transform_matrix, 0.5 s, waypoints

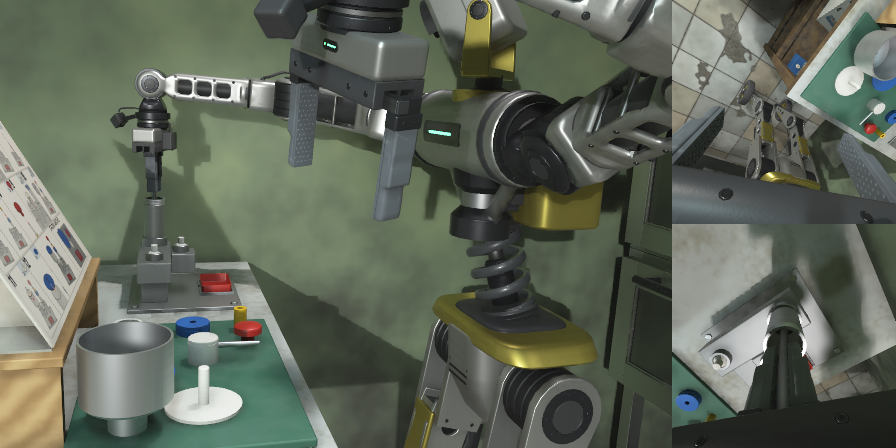R 503 -533 216, 0 0 -100, -39 -92 0, 9. L 380 375 351, 0 -25 -97, 34 -91 24, 110. Base. Camera 544 894 416, -29 -94 -19, -96 29 4
right matrix: 0.922 -0.387 -0.002 0.503 -0.387 -0.922 0.000 -0.533 -0.002 0.000 -1.000 0.216; gripper: 0.009
left matrix: 0.940 0.343 -0.004 0.380 0.330 -0.909 -0.255 0.375 -0.090 0.238 -0.967 0.351; gripper: 0.110
base: 0.000 0.000 0.000

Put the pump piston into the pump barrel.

right matrix: 0.922 -0.387 0.000 0.502 -0.387 -0.922 0.000 -0.533 0.000 0.000 -1.000 0.215; gripper: 0.022
left matrix: 0.940 0.342 -0.004 0.380 0.330 -0.909 -0.254 0.375 -0.090 0.238 -0.967 0.351
